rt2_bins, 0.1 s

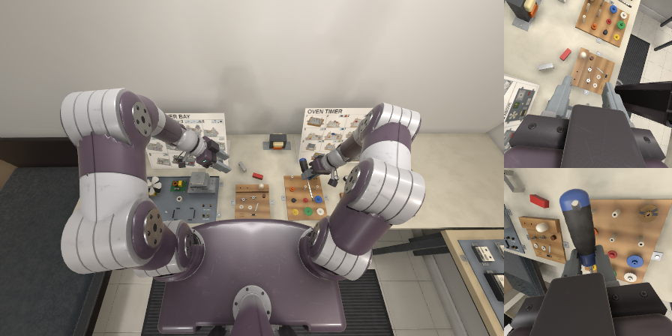R 408 -254 144, 1 42 -91, 16 -90 -41, 26. L 392 96 292, 1 -60 -80, -98 -17 12, 52. Base. Camera 32 -2 902, 48 0 -87, -1 -100 0

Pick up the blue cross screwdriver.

0 128 144 133 134 117 148 255 130 123 130 125 121 119 115 128 128 128
